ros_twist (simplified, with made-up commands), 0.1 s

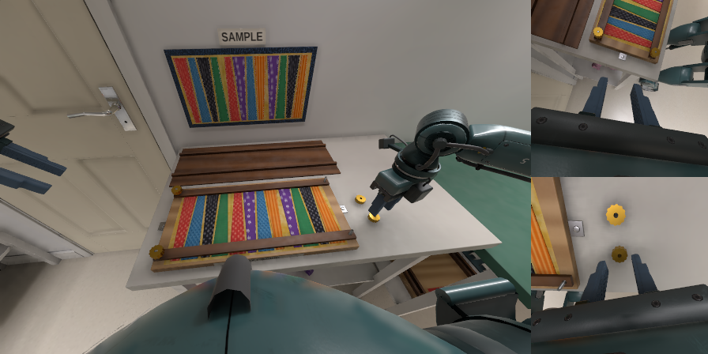R 324 -331 54, 0 0 -100, 23 -97 0, 35. L 385 342 193, 3 -57 -82, -100 -6 0, 35. Base. Head -8 45. Camera 110 -11 416, 70 -10 -71, -14 -99 0

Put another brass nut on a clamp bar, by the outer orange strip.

right_twist: {linear: {x: 0.000, y: 0.000, z: -0.080}, angular: {x: 0.00, y: 0.00, z: 0.00}}
right_gripper: {position: 0.035}
left_twist: {linear: {x: 0.000, y: 0.000, z: 0.000}, angular: {x: 0.00, y: 0.00, z: 0.00}}
left_gripper: {position: 0.035}
cmd_vel: {linear: {x: 0.000, y: 0.000}, angular: {z: 0.00}}
head: {pan: 0.00, tilt: 0.00}
